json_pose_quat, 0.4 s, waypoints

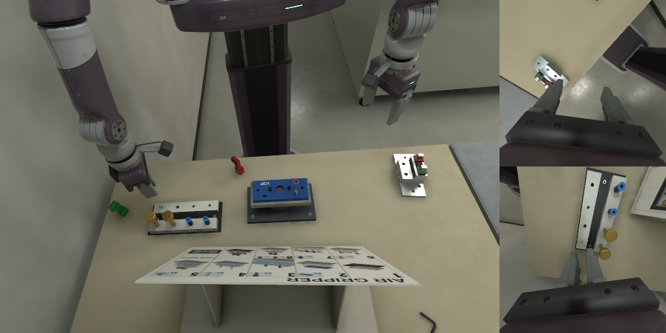R 427 -341 124, -1 1 -100, 97 24 -1, 17. L 343 247 191, 1 0 -100, -92 -39 -1, 72. Base. Camera 837 -75 719, -59 -2 -81, 11 99 -10
{"right": {"position": [0.427, -0.341, 0.124], "rotation": [0.005, -0.615, -0.789, 0.000], "gripper": 0.017}, "left": {"position": [0.343, 0.247, 0.191], "rotation": [0.002, -0.835, 0.550, -0.004], "gripper": 0.072}, "base": [0.000, 0.000, 0.000]}

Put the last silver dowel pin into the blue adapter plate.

{"right": {"position": [0.426, -0.347, 0.061], "rotation": [0.001, -0.617, -0.787, 0.000]}, "left": {"position": [0.344, 0.247, 0.191], "rotation": [0.001, -0.835, 0.550, -0.004]}}
